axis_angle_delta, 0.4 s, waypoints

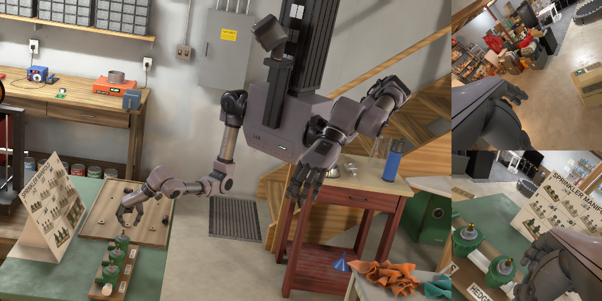R 470 -321 137, 4 3 -100, 75 -66 1, 30, tips 15 25 124, 22 70 125, 5 70 125, -11 40 66, -27 37 59. L 593 425 635, 0 0 -100, -100 0 0, 96, tips 15 12 123, 26 -105 124, 5 -106 125, -16 -106 122, -40 -102 103. Base. Camera 1662 929 1148, -76 -54 -36, -62 77 16

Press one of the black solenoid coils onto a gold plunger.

right position: -15.5 -4.1 -4.2; rotation: 0.69 -0.61 -0.39 12.7; gripper: 4.0; thumb: 0.0 -0.6 0.0; index: 0.0 0.4 0.0; middle: 0.0 0.5 0.0; ring: 0.0 0.0 0.0; little: 0.0 0.0 0.0
left position: -0.1 0.0 -0.1
